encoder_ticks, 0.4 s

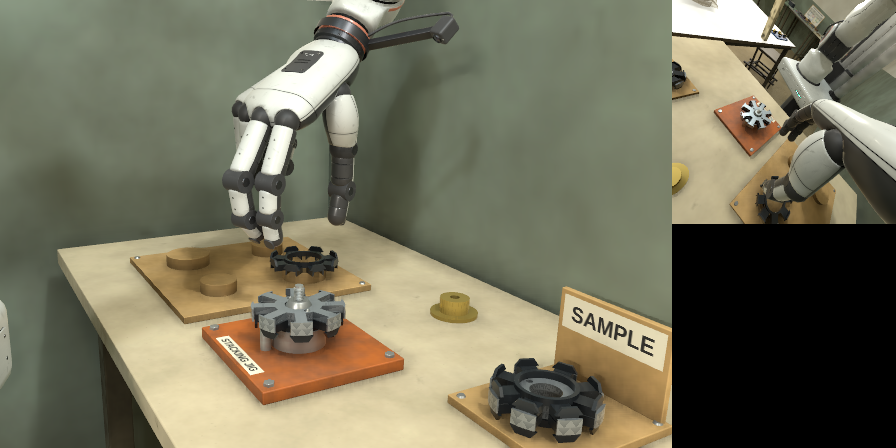R joints -41 39 77 -44 127 136, 453 320 101, -1 0 -100, -76 -65 1, 92, tips 22 10 177, 34 123 178, 9 123 178, -14 57 93, -30 56 85. Torso joints 467. Camera 374 -414 290, 15 95 -26, 99 -15 2
1579,2493,2921,1545,3490,3592,92,22,10,177,34,123,178,9,123,178,-14,57,93,-30,56,85,467

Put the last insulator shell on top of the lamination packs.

1510,2559,2824,1447,3526,3452,92,22,10,177,34,123,178,9,124,178,-14,57,93,-30,56,85,467
